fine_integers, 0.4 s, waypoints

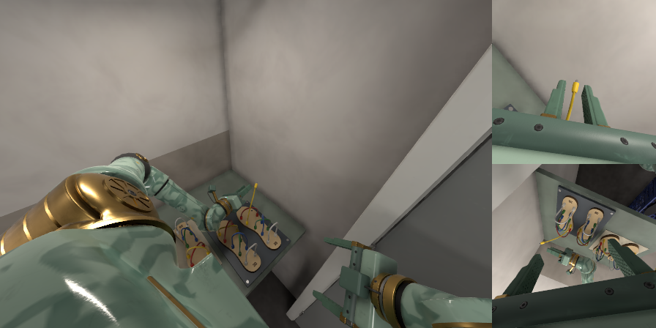R 310 37 306, 18 63 -76, -83 -32 -46, 100. L 430 412 176, 99 14 -8, 15 -77 62, 26. Base. Head 46 39. Camera 90 62 708, 54 56 -63, 72 -70 0
31022,3692,30555,-21068,12455,2298,10000,43014,41204,17561,19063,8183,18478,2607,0,0,0,7988,6816

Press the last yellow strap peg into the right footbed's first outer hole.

31050,3705,30573,-21009,12476,2385,10000,43721,41079,17150,19183,7620,18713,2607,10,-30,10,7981,6818
